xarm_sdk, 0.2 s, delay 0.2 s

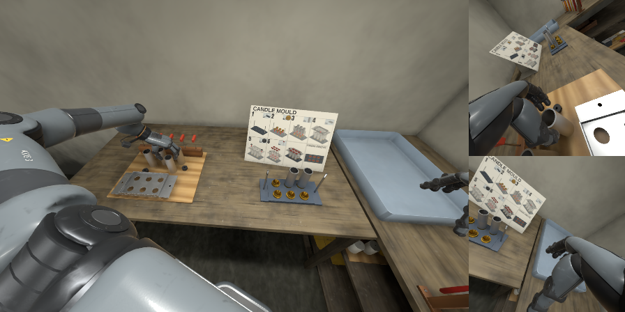R 515 -328 298, 0 -1 -100, 99 15 -1, 96, tips 17 -13 122, 29 106 123, 6 107 125, -18 107 121. L 452 565 113, -1 0 -100, -61 79 0, 50, tips 16 -14 123, 27 -80 124, 6 -79 125, -13 -40 67. Base. Head 27 45. Camera 123 38 646, 63 32 -70, 46 -89 0
right.set_servo_cartesian([514.9, -328.3, 297.8, -179.6, 0.6, 98.5])
right.set_gripper_position(850)
right.move_thumb(16.9, -12.7, 121.9)
right.move_index(29.1, 106.0, 123.5)
right.move_middle(5.6, 107.1, 124.6)
right.move_ring(-18.0, 106.9, 121.1)
left.set_servo_cartesian([451.7, 564.8, 113.0, 179.8, -0.3, -142.1])
left.set_gripper_position(439)
left.move_thumb(16.3, -13.5, 123.4)
left.move_index(26.6, -79.8, 124.5)
left.move_middle(5.6, -79.3, 124.5)
left.move_ring(-13.1, -40.0, 66.8)
base.move(0.0, 0.0, 0.0)
head.move(27.1, 44.6)

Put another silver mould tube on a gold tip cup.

right.set_servo_cartesian([514.6, -328.7, 297.8, -179.7, 0.6, 98.5])
right.move_thumb(16.8, -12.7, 121.9)
right.move_index(29.1, 105.9, 123.5)
right.move_middle(5.6, 107.0, 124.6)
right.move_ring(-18.0, 106.8, 121.1)
left.set_servo_cartesian([452.0, 564.6, 109.4, 179.7, -0.2, -142.1])
left.set_gripper_position(437)
left.move_thumb(16.8, -15.0, 123.4)
left.move_index(26.7, -78.4, 124.5)
left.move_middle(5.6, -78.5, 124.5)
left.move_ring(-13.1, -40.0, 66.9)
base.move(0.0, 0.1, 0.0)
